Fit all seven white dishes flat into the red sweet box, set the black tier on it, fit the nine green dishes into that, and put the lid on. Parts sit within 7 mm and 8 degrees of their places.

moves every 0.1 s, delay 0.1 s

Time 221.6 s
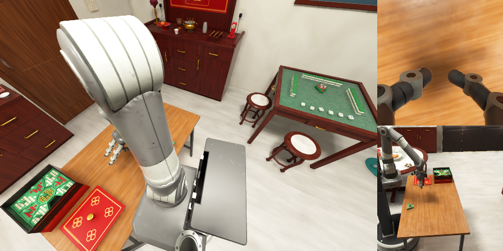C553 R417665339492599494429490430020t500477676i530625657m500521678r470623659e471525295 E424553

R556501525500502499500
R555504524
R554510524500502498500
R548517522e511504524
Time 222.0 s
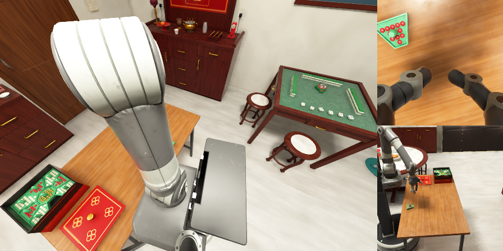C553 R438665349491599493428489431020t500477676i530625657m500521678r470623659e474525292 E424553

R538523518
R527527513
R515526507
R505519503501501499500
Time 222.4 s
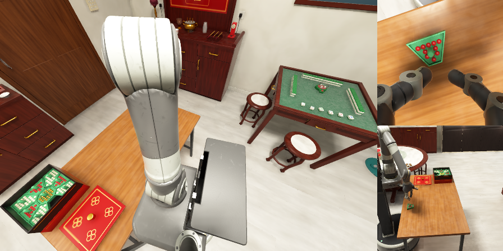C553 R457673357492599493427489433020t500477676i530625657m500521678r470623659e480527305 E424553

hold
hold
R500500500
hold
